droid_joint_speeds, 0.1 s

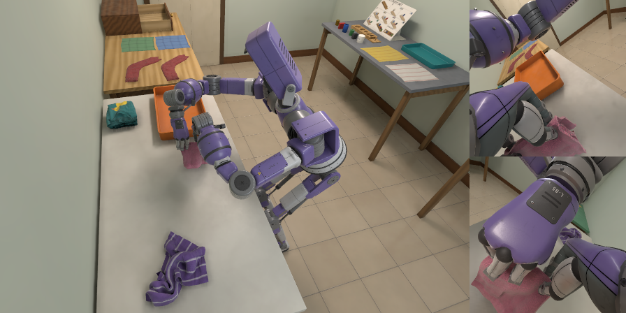R joints 107 39 -64 90 103 -78 -42, 530 -82 152, 0 -1 -100, 0 100 -1, 4, tips 15 32 125, 21 52 126, 2 50 126, -13 47 122. L joints 103 18 -64 102 84 -77 -12, 444 -95 152, -1 1 -100, 0 100 1, 4, tips 16 -30 125, 21 -48 125, 7 -50 126, -13 -48 122. Torso joints 345. Base. Camera 619 855 1034, -23 -66 -71, -96 28 5

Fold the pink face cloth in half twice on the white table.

[-0.02, 0.09, 0.04, 0.02, 0.04, -0.05, -0.06, 1.00, 0.000, 0.000, 0.000, 0.000, 0.000, 0.000, 0.000, 0.000, 0.000, 0.000, 0.000, 0.000, 0.02, -0.12, -0.03, -0.06, -0.05, 0.01, 0.06, 1.00, 0.000, 0.000, 0.000, 0.000, 0.000, 0.000, 0.000, 0.000, 0.000, 0.000, 0.000, 0.000, 0.000, 0.000, 0.000, 0.00]
